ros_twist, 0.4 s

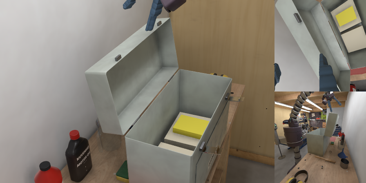R 670 89 608, 32 -3 -95, -89 33 -31, 116. Camera 173 1185 1061, 39 -76 -52, -90 -43 -5

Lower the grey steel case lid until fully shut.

twist: {linear: {x: 0.219, y: 0.004, z: -0.037}, angular: {x: -0.21, y: -0.20, z: 0.56}}
gripper: {position: 0.116}
